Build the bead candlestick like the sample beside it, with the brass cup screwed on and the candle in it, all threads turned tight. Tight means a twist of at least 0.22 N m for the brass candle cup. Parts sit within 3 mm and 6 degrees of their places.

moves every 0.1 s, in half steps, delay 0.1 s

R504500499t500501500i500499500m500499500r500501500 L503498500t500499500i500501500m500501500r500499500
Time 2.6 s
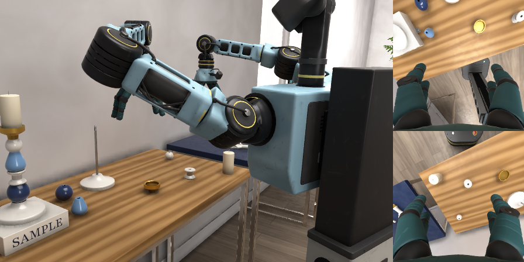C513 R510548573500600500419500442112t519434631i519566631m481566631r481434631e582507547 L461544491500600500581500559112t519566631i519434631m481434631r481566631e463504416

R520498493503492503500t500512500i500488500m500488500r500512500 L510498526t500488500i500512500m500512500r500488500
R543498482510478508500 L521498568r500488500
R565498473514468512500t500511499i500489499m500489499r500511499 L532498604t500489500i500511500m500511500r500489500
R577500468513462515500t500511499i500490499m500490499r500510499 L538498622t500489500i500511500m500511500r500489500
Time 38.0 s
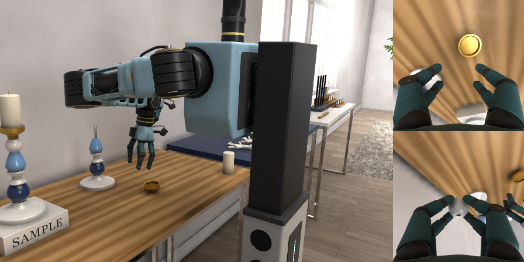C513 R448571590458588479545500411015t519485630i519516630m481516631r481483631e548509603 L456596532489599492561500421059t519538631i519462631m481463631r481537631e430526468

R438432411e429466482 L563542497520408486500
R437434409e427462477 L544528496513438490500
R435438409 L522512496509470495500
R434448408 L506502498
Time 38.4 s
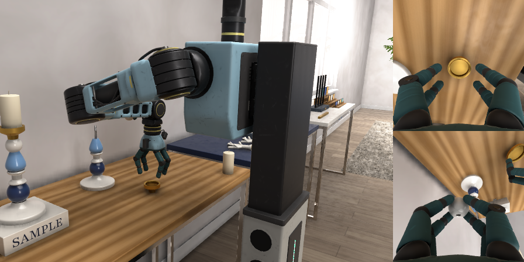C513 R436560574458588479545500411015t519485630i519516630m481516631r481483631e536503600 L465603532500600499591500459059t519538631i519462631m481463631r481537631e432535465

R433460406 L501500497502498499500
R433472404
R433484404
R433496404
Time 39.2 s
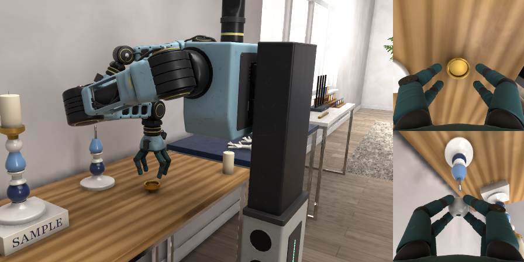C513 R414554544458588479545500411015t519485630i519516630m481516631r481483631e508498584 L465603531500600500592500461059t519538631i519462631m481463631r481537631e431536464

Rt500505498i500491497m500487495r500513495 L503498501
Rt500504499i500493498m500490496r500511496
hold
hold
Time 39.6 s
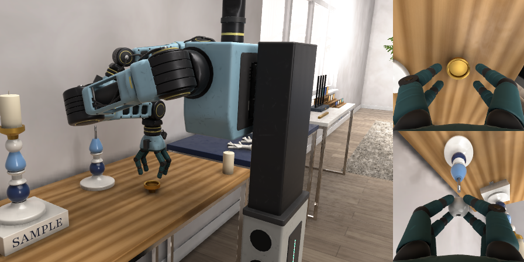C513 R414555544458588479545500411015t519485630i519516630m481517631r481483631e508499583 L466603532500600500592500461059t519538631i519462631m481463631r481537631e431536464

Rm500489496
hold
L502500499
R504498500 L503500501
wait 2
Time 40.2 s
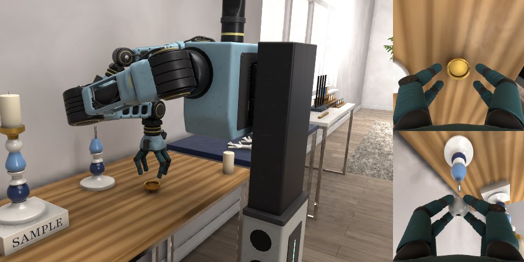C513 R414555544458588479545500411015t519485630i519516630m481517631r481483631e508499583 L466603532500600500592500461059t519538631i519462631m481463631r481537631e431536464

hold
hold
R503512497
R503524497
R503528497
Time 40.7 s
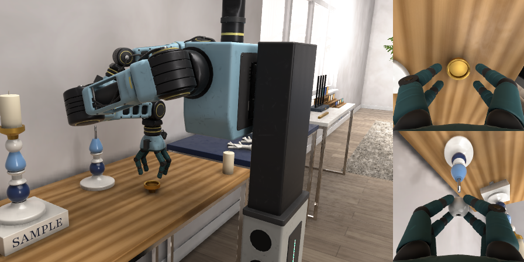C513 R414556544458588479545500411015t519485630i519516630m481517631r481483631e508499584 L466603532500600500592500461059t519538631i519462631m481463631r481537631e432536465

R504522499
R504516499
R504514499
R504514499
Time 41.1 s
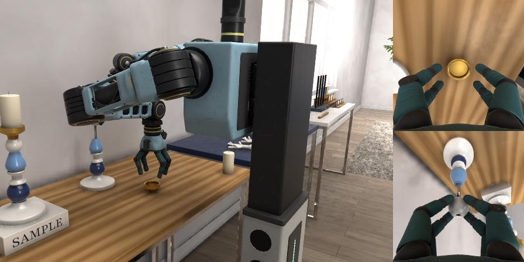C513 R414560544458588479545500411015t519485630i519516630m481517631r481483631e508501584 L466603532500600500592500461059t519538631i519462631m481463631r481537631e432536465

R502514499
hold
hold
hold
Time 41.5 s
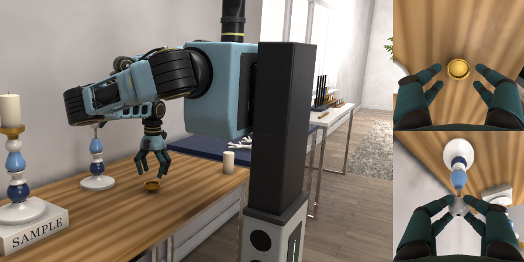C513 R414563544458588479545500411015t519485630i519516630m481517631r481483631e507502584 L466603532500600500592500461059t519538631i519462631m481463631r481537631e432536465

hold
R503528497e494506496 L500518494
R503554497 L501536491
R501556497 L500544489
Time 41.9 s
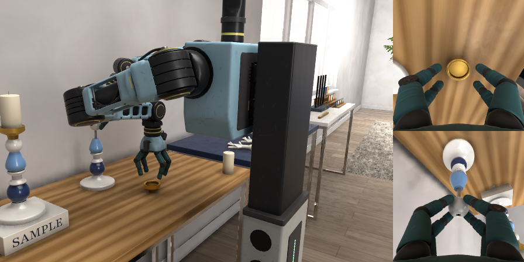C513 R414565544458588479545500411015t519485630i519516630m481517631r481483631e507502584 L466605532500600500592500461059t519538631i519462631m481463631r481537631e432537465

R502540499i500491497m500487495r500513495 L499540492
R502520499t500506498i500490496m500486494r500514494 L500534496
Rt500504499i500493498m500489496r500511496 L503530497e505506502
Ri500492498m500488496r500512496
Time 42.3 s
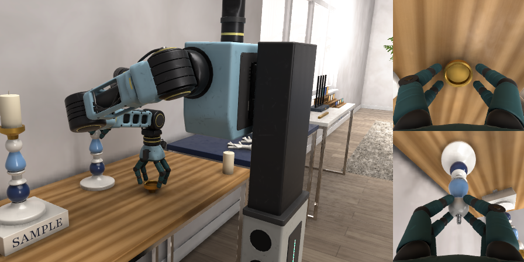C513 R414572544458588479545500411015t519485630i519516630m481517631r481483631e506505583 L465612531500600500592500461059t519538631i519462631m481463631r481537631e433540464

Rt499505498i500491497m500487495r500514495 L501508497
Rt499506498i500489496m500486494r500515494
Rt499507498m500485494r500516494
Ri500489496
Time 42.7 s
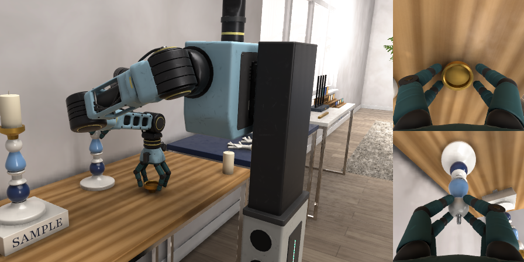C513 R414572544458588479545500411015t519485630i519516630m481516631r481483631e506505583 L466614530500600500592500461059t519538631i519462631m481463631r481537631e433540464

Rt500505498i500492497m500489496r500511496 Lt499495500i500505500m500505500r500495500
Rt500502499i500497499m500496499r500504499
Rt500499500i500501500m500501500r500499500 Lt500495500i500505500m500505500r500495500
Rt500497500i500503500m500503500r500497500 Lt500495500i500505500m500505500r500495500
Rt500495500i500505500m500505500r500495500 Lt500495500i500505500m500505500r500495500
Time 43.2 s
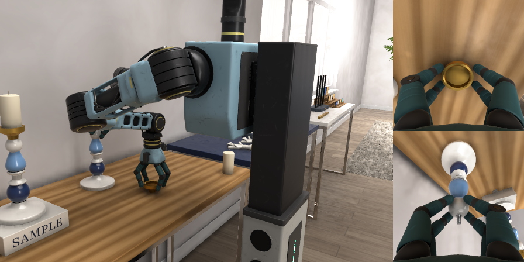C513 R414572544458588479545500411016t519484630i519517630m481518631r481482631e506505583 L466614530500600500592500461050t518533631i519466631m481467631r481533631e433540464

Rt500481501i500518501m500517500r500483500 Lt500495500i500499500m500505500r500495500
Rt500472500i500533499m500531498r500472499 Lt500500501i500499500m500501500r500495500
Rt500478500i500525500m500524499r500478500 Lt500497500i500506499m500505499r500495499
Ri500513500m500513500r500488500 Lt500492498i500515497m500514497r500488497
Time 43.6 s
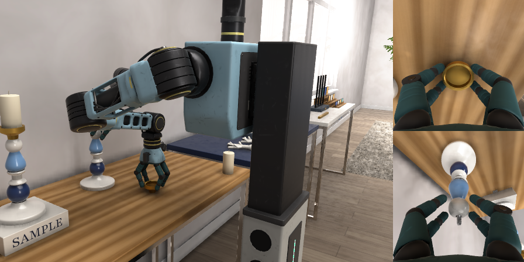C513 R414573544458588479545500411050t519467631i519533631m481533631r481467631e506505583 L466614530500600500592500461046t519529631i519467631m481469631r481529632e433540464

Ri500502500m500503500 Lt500487496i500521495m500522494r500481494
R509496501 Li500520495r500480494
R535488514m500499500 Lt500488497m500521494
R563482529
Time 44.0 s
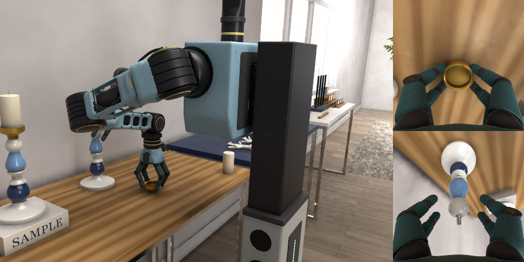C513 R414572544458588479545500411074t519455631i519546631m481546631r481455631e506505584 L465614530500600500592500461041t519527630i519471631m481471631r481527631e433540464

R580488540499496503500
R579508543496492506500 L502494499
R550548534492482512500 L502474499
R516588526488474518500 L500446500
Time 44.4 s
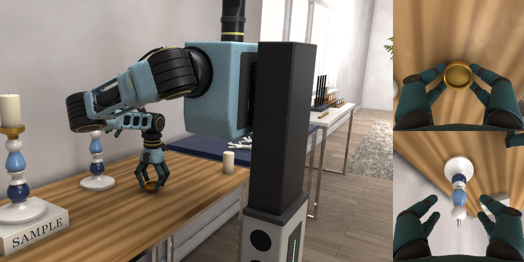C513 R426571550456587477547501412074t519455631i519545631m481545631r481455631e518503592 L466614530500600500592500461041t519527630i519471631m481471631r481527631e433540464

R493612520485468521500 L496416500500496500500
R485620517483466524500 L489394500500488500500
R479618508483468522500 L474384504500470500500
R476610499485472521500 L461384509498450501500e481450495
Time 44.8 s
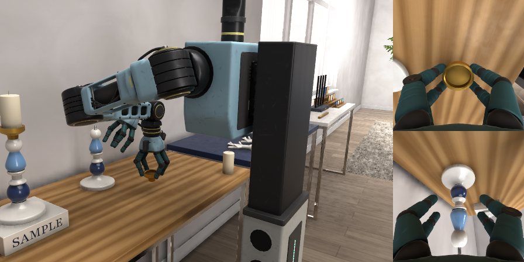C513 R426588554453579461563499422074t519455631i519545631m481545631r481455631e522519595 L465601531500600500593500463041t519527630i519471631m481471631r481527631e430535463

R467588481489482515500 L447390512498434501500
R460564464495490508500 L440392512498424501500
R453544452 L436394512500422500500
R454532447 L436394512500422500500
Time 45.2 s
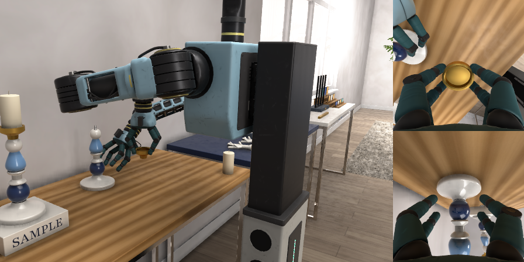C513 R421605552452571449573500431074t519455631i519545631m481545631r481455631e518537588 L456581533500600500600500499041t519527630i519471631m481471631r481527631e427527462

R468518461 L435396514500422500500
L433400515500420500500
R497500493 L424412519500418500500e500452511
L414426521501414502500
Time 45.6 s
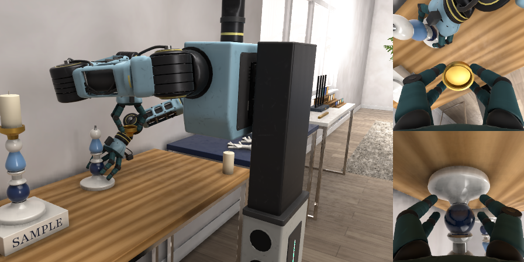C513 R415610545452571448573500432074t519455631i519545631m481545631r481455631e512540581 L444563535501600500589499547041t519527630i519471631m481471631r481527631e426519462

L404448522499416503500
L395470523499418503500
L393490524501424502500
L400502524501430502500
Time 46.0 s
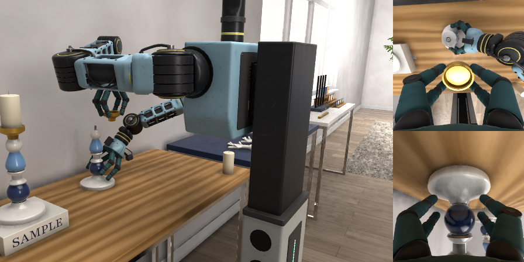C513 R414610545452571449573500432074t519455631i519545631m481545631r481455631e511540581 L427552540501600499553500585041t519527630i519471631m481471631r481527631e427513465

L431510516501454502500
L466514507
hold
hold
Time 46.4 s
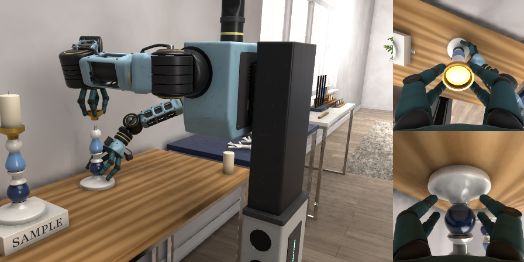C513 R414610545452571449573500432074t519455631i519545631m481545631r481455631e511540581 L413554543501600500523500597041t519527630i519471631m481471631r481527631e429512469

L503500497501500502500
hold
hold
L504508499
